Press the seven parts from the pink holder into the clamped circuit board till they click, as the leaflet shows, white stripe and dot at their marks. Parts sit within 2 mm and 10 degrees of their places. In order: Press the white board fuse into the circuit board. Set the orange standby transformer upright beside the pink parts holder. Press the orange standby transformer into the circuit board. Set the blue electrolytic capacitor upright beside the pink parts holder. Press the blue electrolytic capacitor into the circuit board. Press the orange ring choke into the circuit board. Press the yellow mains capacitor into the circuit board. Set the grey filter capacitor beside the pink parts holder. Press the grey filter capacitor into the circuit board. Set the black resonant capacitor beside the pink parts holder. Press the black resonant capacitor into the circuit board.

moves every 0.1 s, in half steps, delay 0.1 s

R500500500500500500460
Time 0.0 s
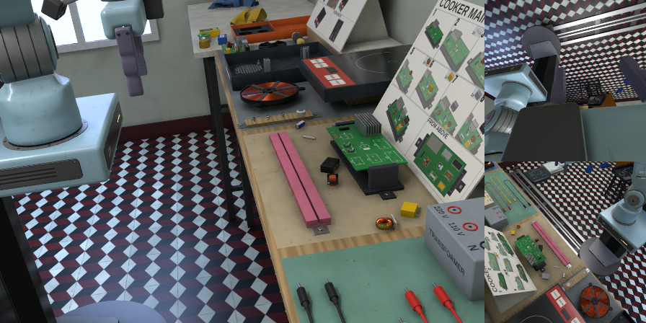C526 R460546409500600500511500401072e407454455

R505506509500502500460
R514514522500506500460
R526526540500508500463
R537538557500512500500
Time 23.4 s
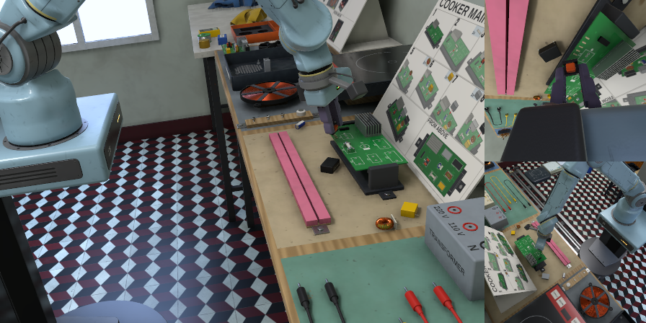C526 R532600472523597502559485580019e467489461

R530492510480428477500
R526492510481438479500
R524496510481448481500
R515508508486464488500
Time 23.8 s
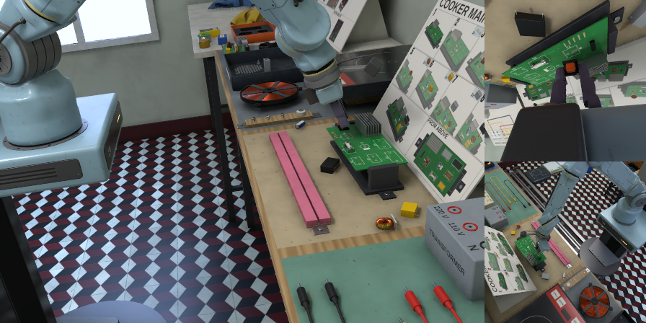C526 R538598474537593504508493599019e467489460

R507518503493482493500
R502516500497494496500
hold
hold
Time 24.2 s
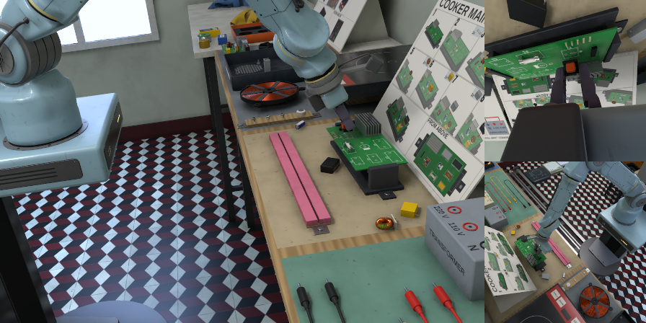C526 R540600475543590504490500599019e469490463

hold
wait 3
R500502502500498500500
R499504504502496500500
R499506504
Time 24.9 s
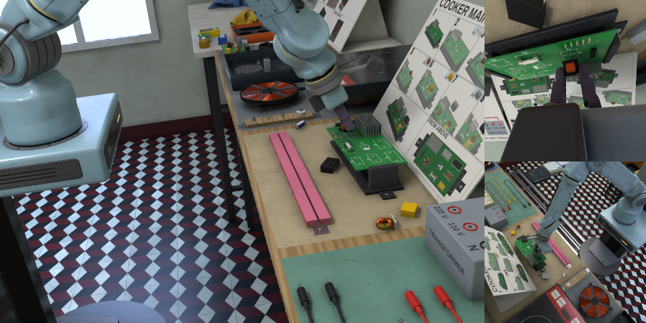C526 R540601475543590505489500599019e469490464

R500506502
R500506502
R500506500
R500506500
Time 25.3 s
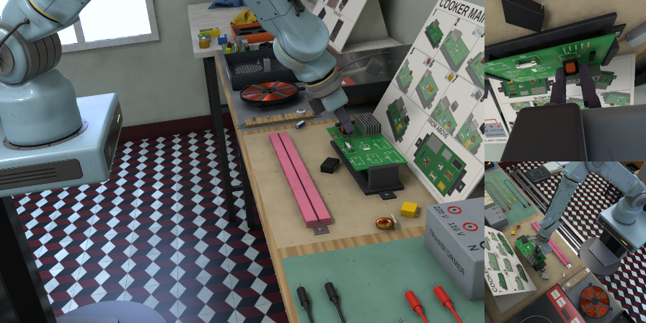C526 R540602476543590506488499599019e470491463

R500508498
hold
R501506496
R501506494
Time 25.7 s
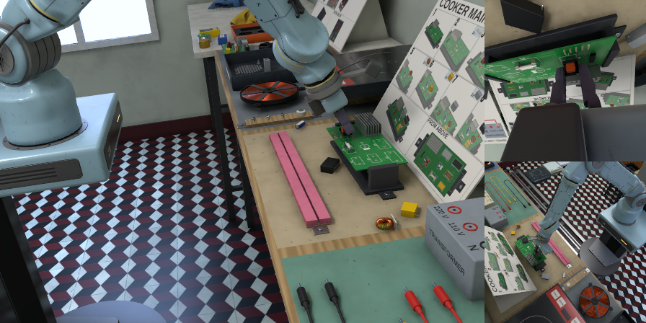C526 R540603476543590506488499599019e470492464

R501506492
hold
hold
R500500498
R500502500
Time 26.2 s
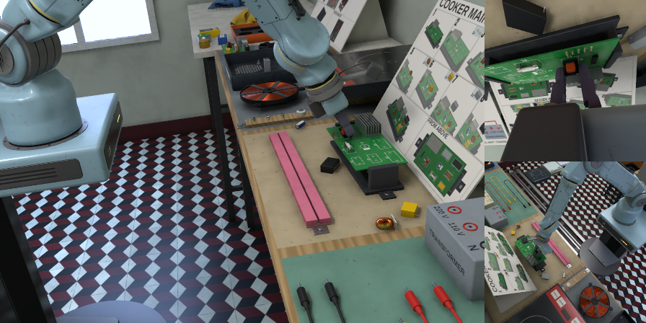C526 R540603475543590506488499599019e470492463

hold
R500500500
hold
hold
R500510500
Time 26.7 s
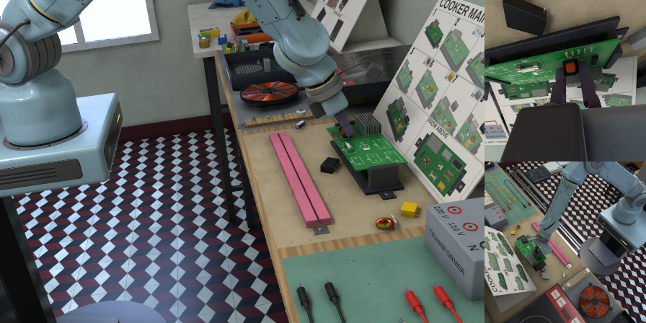C526 R540604475543590506488499599019e470492463

R500518500
R500520500
R500516498
R500510498
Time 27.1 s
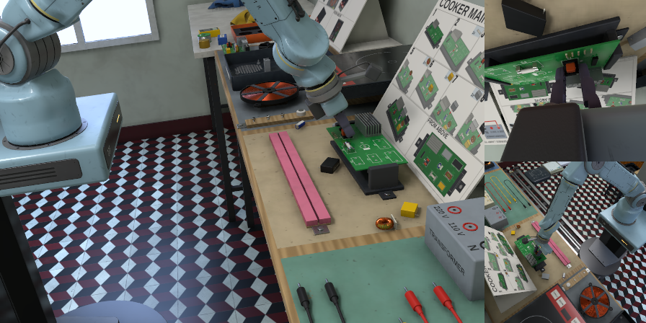C526 R540604475543590506488499599019e471492464

R500504498498500502510
R500502500498500502507
hold
hold
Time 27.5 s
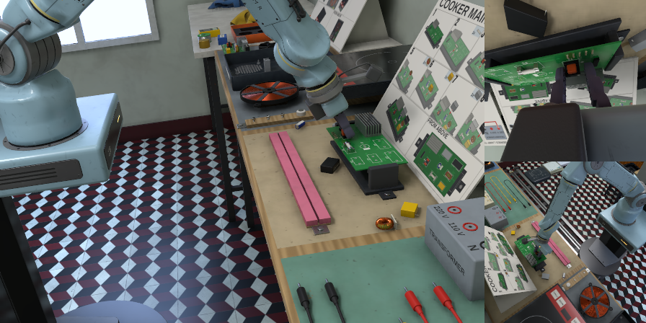C526 R540604475542591505488500599026e471493464

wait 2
R500498498
R501494496
R499480494
R496464499502502500500
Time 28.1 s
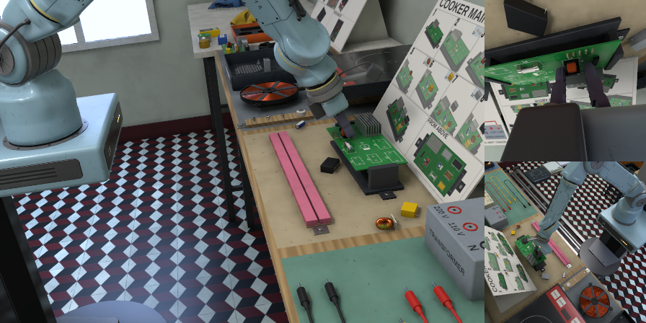C526 R540604475542590505488500599026e470493463

R489450506506510501500
R486448512514522502500
R478474528527540506500
R472506541538556508500
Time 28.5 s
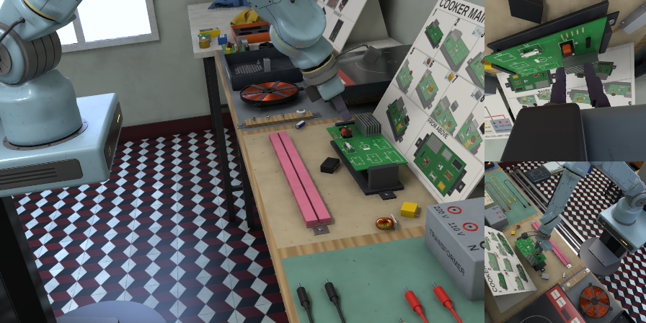C526 R539594476542590507496494600026e465487460

R473522549542564512500
R471522549545566513500
R469522549543566516500
R469522551543566518500
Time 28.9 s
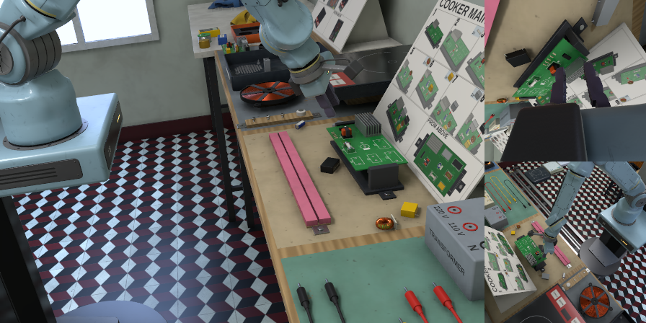C526 R533597486541590516541467585026e465486464

R472520553543564518500
R473520551542564520500
R474518553542564522500
R474516553540562524500
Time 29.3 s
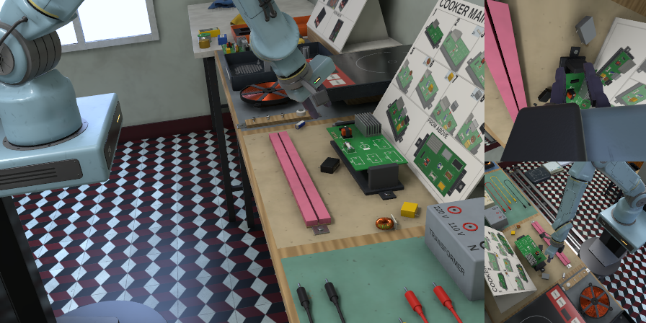C526 R527601497539589525579454540026e467487466

R476514552540562526500
R476516556541564528500
R478516554541562530500
R480512552539560530500
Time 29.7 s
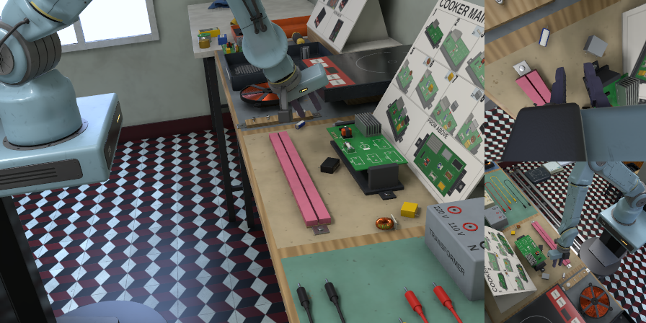C526 R522605509537586534593466485026e470491465

R482510543535554527500
R486510539528544524500e513530480
R492518526519528515500e513532482
R496524515509514509500
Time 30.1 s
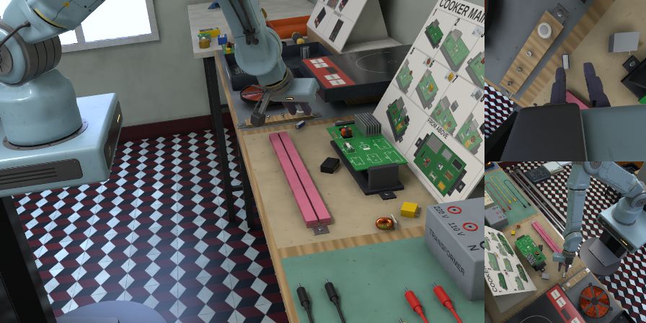C526 R518607519535584542582494443026e473497461

R499516506
hold
R500500500500500500500
hold
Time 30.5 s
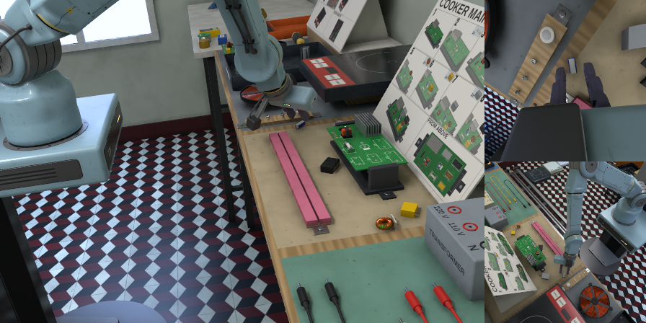C526 R517611521535583543578500437026e475501460

hold
R500506498500502500500
R500514498
R500520498500502500500
R502520500
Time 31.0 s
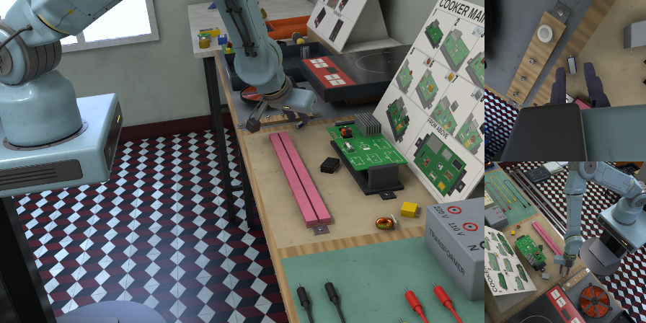C526 R517613520535583543577500437026e475502460

R504516499
R506512497
R504506497
hold
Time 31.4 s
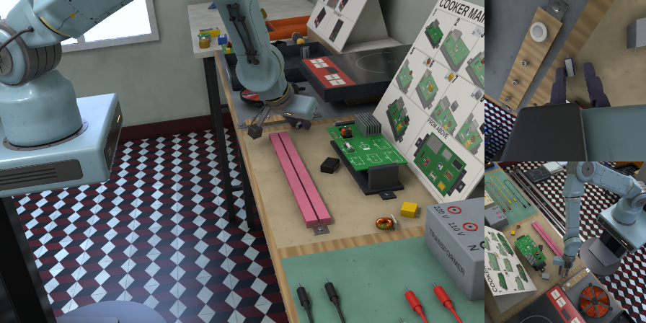C526 R518616520535583543577500436026e477505460

hold
R500500500500500500474
hold
hold
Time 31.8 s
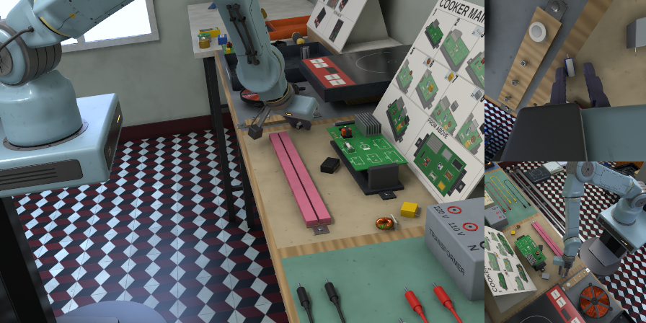C526 R518616520535583543577500436023e477505460

hold
hold
hold
hold
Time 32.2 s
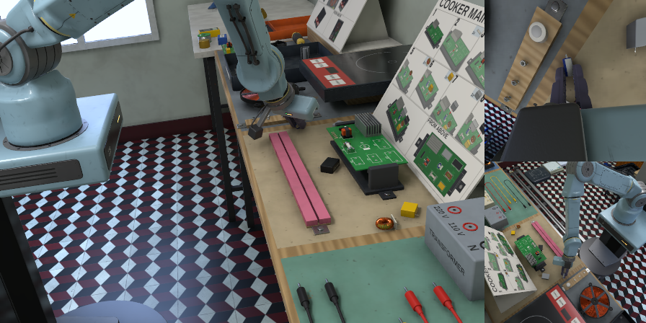C526 R518616520535583543577500436011e477505460

hold
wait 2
R498482498502502502500
R497466494503506506500
R494468485511516519500
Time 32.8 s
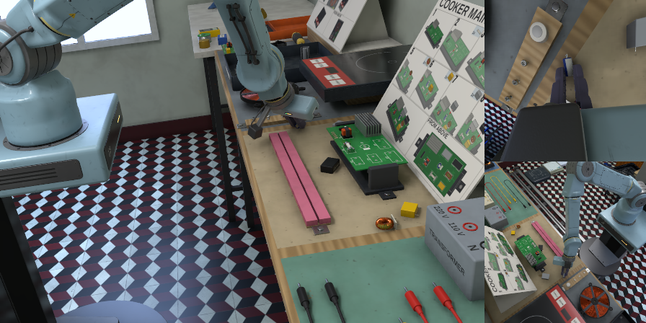C526 R518615520535583543577501436011e476504459

R493480479520528535500
R494486473526540549500
R493486471525544559500
R493488469524546563500
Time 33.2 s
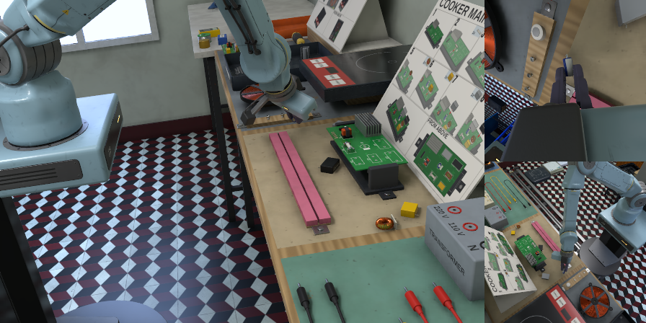C526 R516609516525584548559526424011e472500455

R493488469520548564500
R493488467516548566500
R493490467514546567500
R493492465510544567500
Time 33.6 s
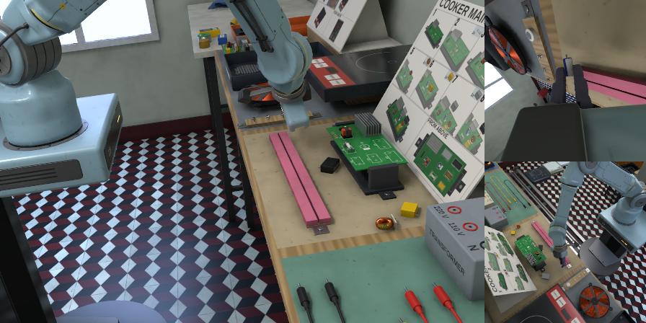C526 R515606509504582557508557418011e472498458

R493492465507544570500
R493492467505542570500
R493492465501540573500
R491492465497538573500
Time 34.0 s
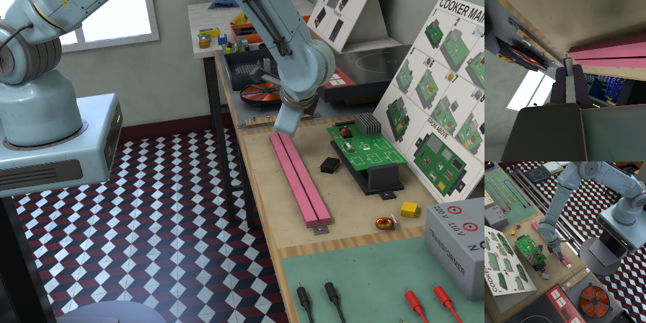C526 R513605501484574565453552429011e475500462

R491494467495536572500
R491496471495532561500
R492502475494524552500
R496512484495514535500
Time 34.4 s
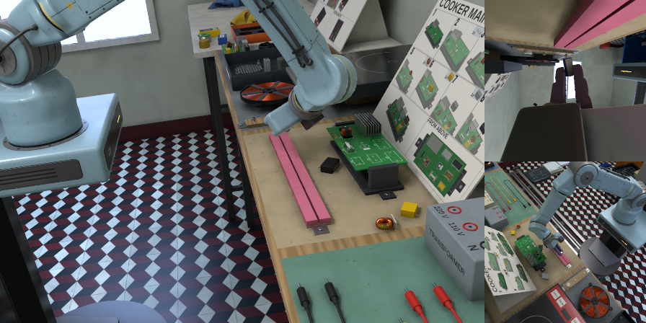C526 R511603494467563570416516447011e478506464

R497524492499506518500
R498518498501502506500
hold
hold
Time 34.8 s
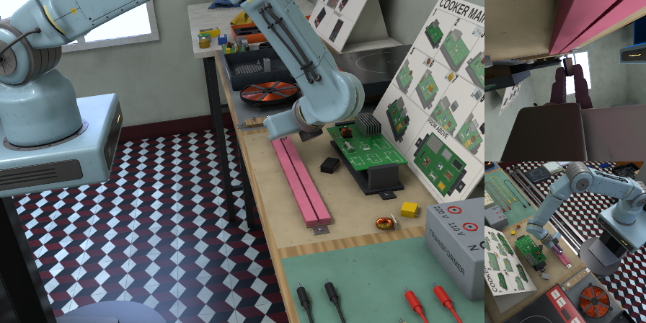C526 R510606492462558572412500453011e481512463

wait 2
R498508500498498500500
R496514501498494502500
R498518500
R500516500
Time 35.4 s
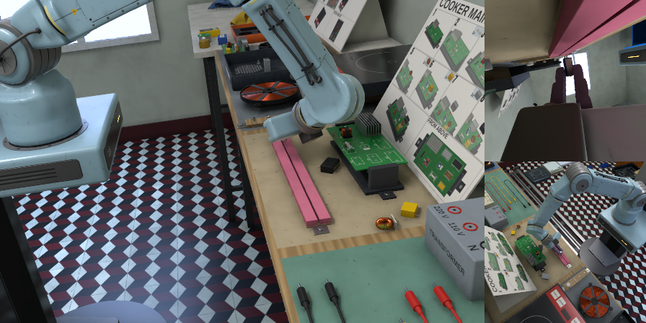C526 R510608492460558571413499451011e481513464

hold
hold
hold
R500502500
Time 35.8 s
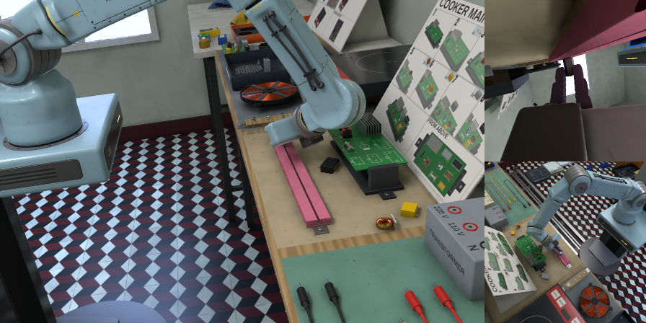C526 R510610492459558571413499451011e482515464

R500504500
hold
hold
R500500500
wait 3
R500500500500500500510
R500500500500500500507
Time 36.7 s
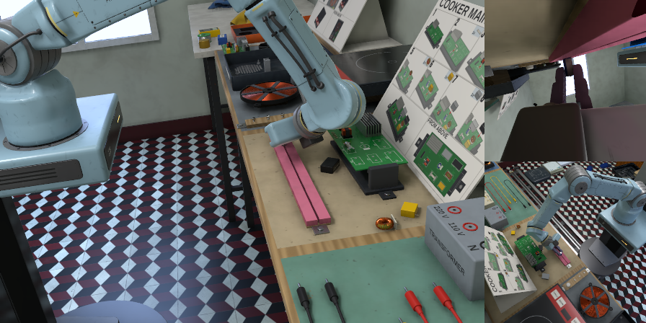C526 R510610492459558571413499451011e482515464

hold
hold
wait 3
R502500502
R504498501
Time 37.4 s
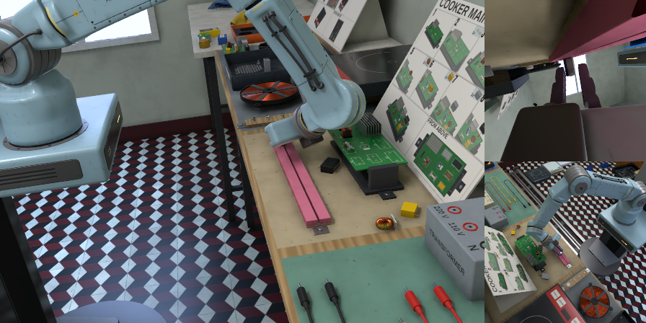C526 R510610492459558571413499451018e482515464

R504484497
R503468495498502498500
R504470497483510495500
R504480501466522491500
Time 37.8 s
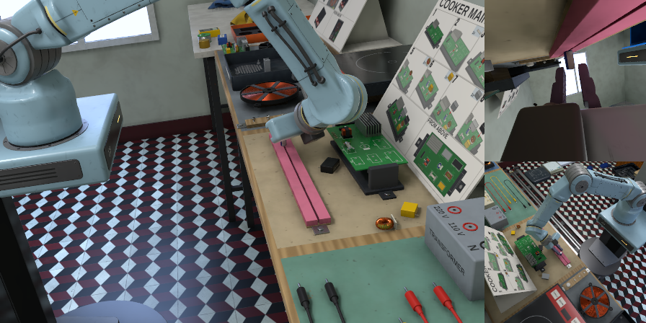C526 R511606491460559570413499451018e481512464

R503486504455532487500
R502488502453536483508
R502490502459536482500
R502494502465532485500
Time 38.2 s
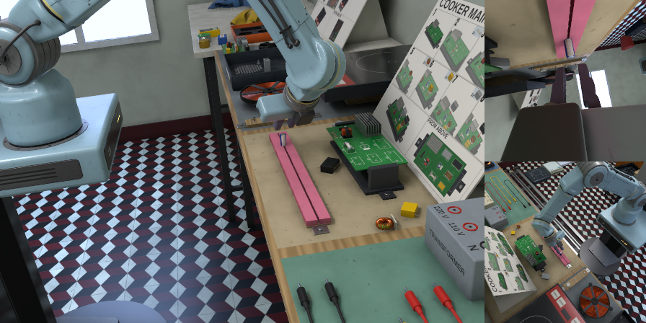C526 R511603492480580556404495472019e475496476

R500506500478522489500
R500516502487512494500
R500514500
hold
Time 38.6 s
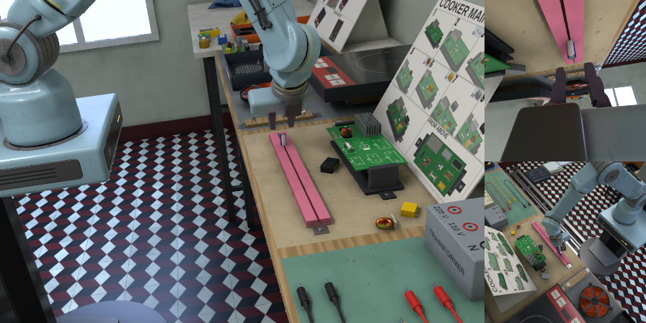C526 R512604492496590542401500490026e472489485

hold
hold
hold
R498510500
R498520500
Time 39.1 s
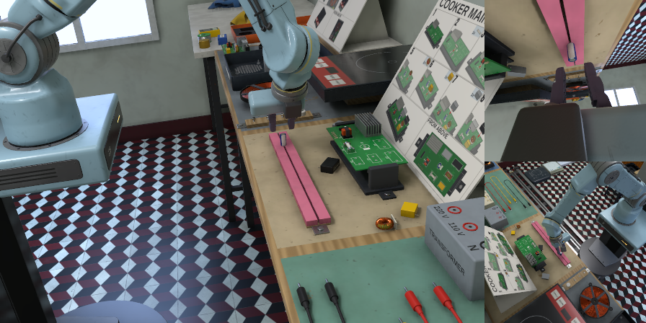C526 R512604492496591542401500490026e472490485

R496528501
R496530503
R496526501
R494518501
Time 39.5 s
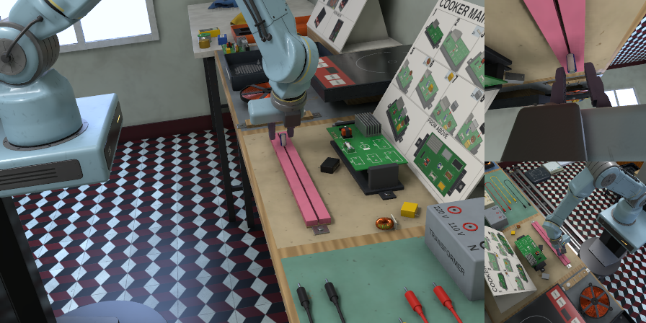C526 R511610492496591542401500490026e474493484

hold
R498502500
hold
R500500500500500500473
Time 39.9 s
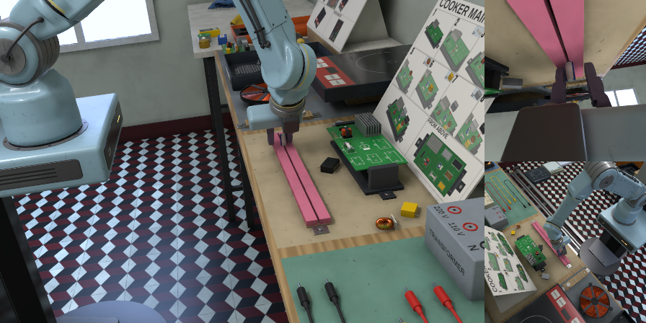C526 R510612492496591542401500490026e475494484

hold
hold
hold
hold
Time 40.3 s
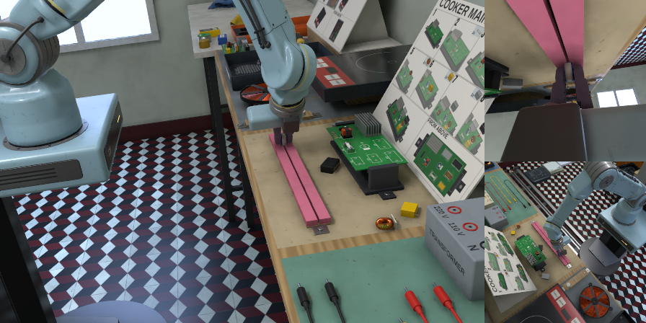C526 R510612492496591542401500490012e475494484

hold
hold
hold
R502480498
R505460495
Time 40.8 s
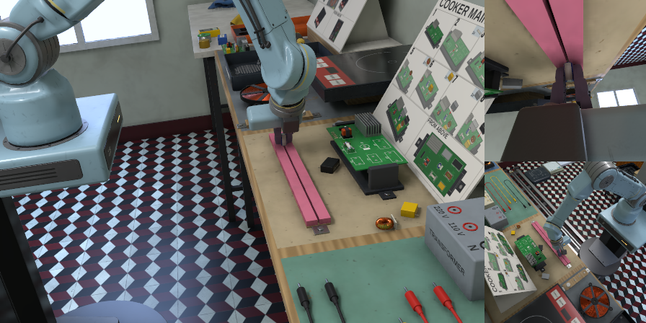C526 R510612492495591542401500490011e475494484

R522442486
R540436472
R568450453
R590472438
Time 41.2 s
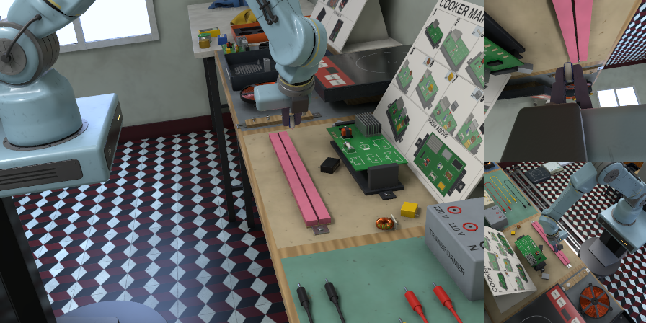C526 R516599488496591542401500490011e471489484

R602490428
R600498430
R591502435
R577506446
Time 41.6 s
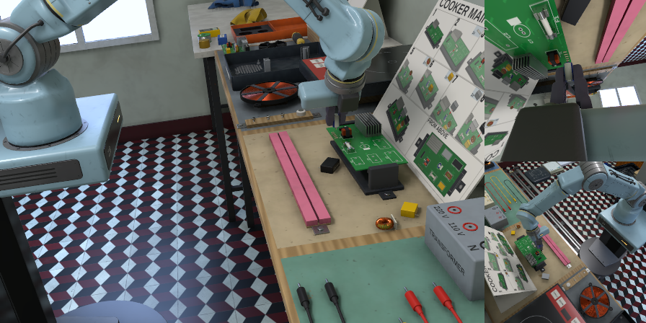C526 R537597473495591542401499490011e478500477

R547516466
R524526484
R510520496
hold
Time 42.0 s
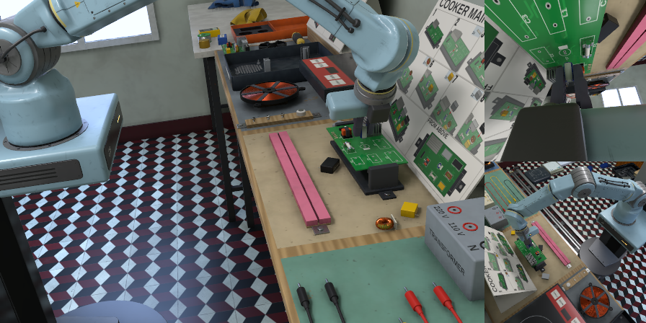C526 R546600466495591542401500490011e483513471

hold
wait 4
R500506502
R500510502
R500510502
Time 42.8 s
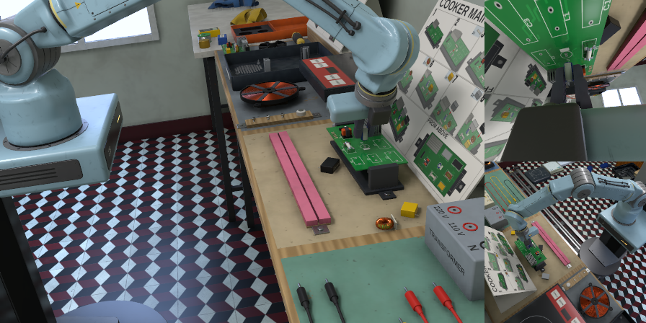C526 R546601466496591542401500490011e483514471

R500508502
R500508500
R500508500
R502504498
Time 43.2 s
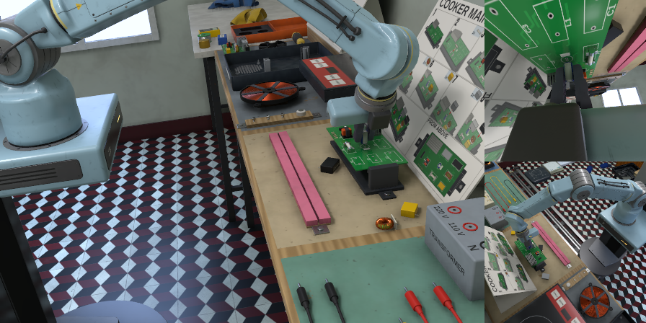C526 R546603467495591542401500490011e484515471

R501504496
R501504494
hold
R499504496
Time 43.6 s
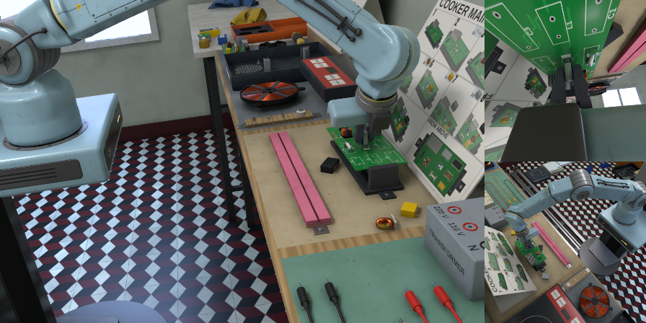C526 R546603466495591542401500490011e484515471

hold
R500508498
R500512500
R500516500
R500516500
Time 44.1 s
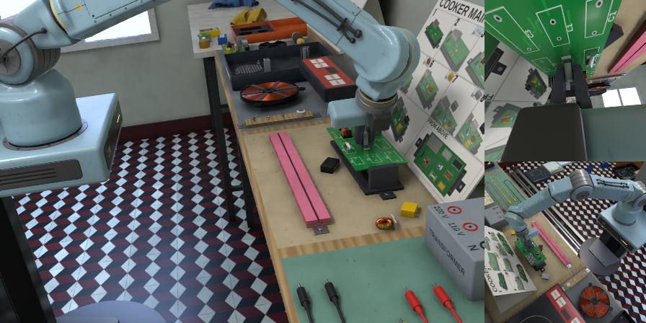C526 R546604466496591542401500490011e484516471

R500514500
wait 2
R500506500
R500504500498500500510
R500502500498500500507
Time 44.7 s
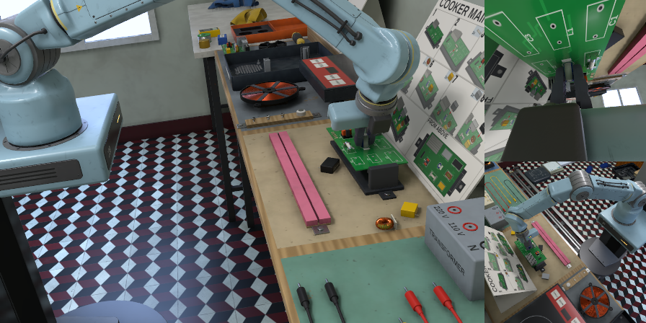C526 R546604466496591542401500490011e484516471

R498502500500500500500
hold
hold
hold
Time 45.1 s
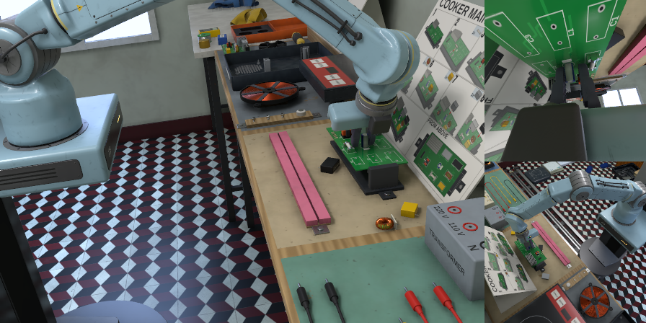C526 R546605466496591542401500490018e484516471

R502500500
R504494499
R504478499
R501460496500498498500
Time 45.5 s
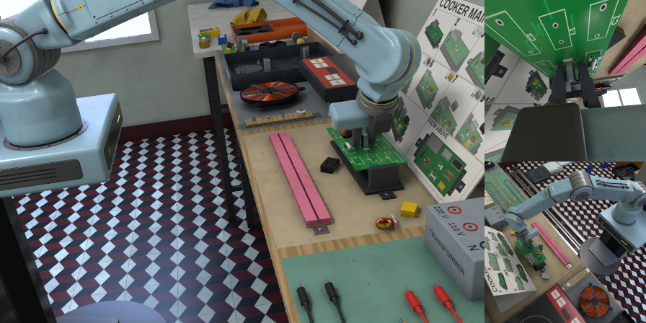C526 R547604466495591542401500490018e484516471

R499452482496488490500
R498458464493474479500
R498480446487456466500
R498506432481442456523
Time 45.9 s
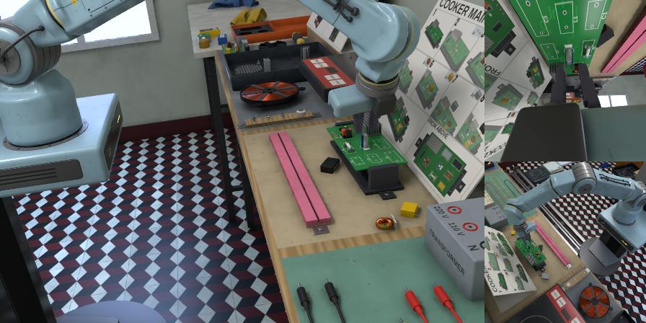C526 R547595460500593538403510476018e481509470

R497520426475436455500
R492520424473436456500
R490520425469434458500
R490524421466434461500
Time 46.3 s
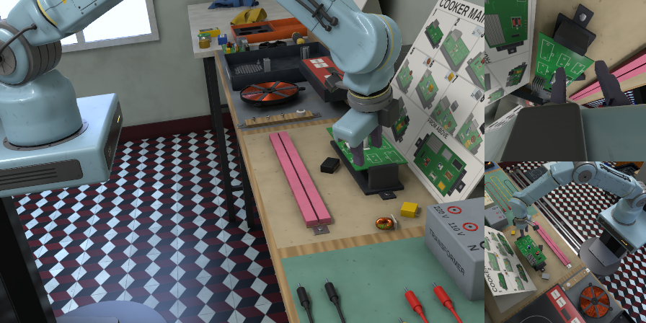C526 R545599444517596524433529431041e476504461

R490528421462432463500
R490528421461436468500
R491526427461442472500
R493526438466452479500
